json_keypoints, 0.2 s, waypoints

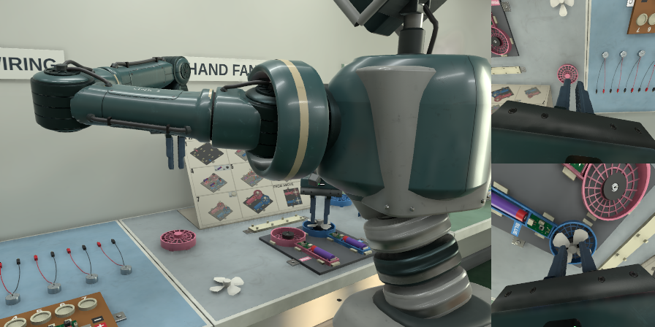R 408 -68 45, 1 0 -100, 49 87 1, 24. L 380 328 232, 1 0 -100, 0 100 0, 12. Base. Camera -486 440 417, 93 -30 -21, -31 -95 1
{"right": {"points": [406.6, -68.5, 165.4, 397.2, -87.4, 45.3, 418.4, -49.2, 45.6]}, "left": {"points": [378.9, 327.8, 352.2, 379.8, 343.6, 232.2, 379.7, 312.0, 232.2]}, "base": [0.0, 0.0, 0.000]}

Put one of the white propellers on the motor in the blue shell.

{"right": {"points": [407.3, -69.8, 174.4, 395.5, -91.0, 54.3, 419.6, -47.5, 54.6]}, "left": {"points": [379.1, 327.7, 352.2, 380.0, 343.5, 232.2, 380.0, 311.9, 232.2]}}
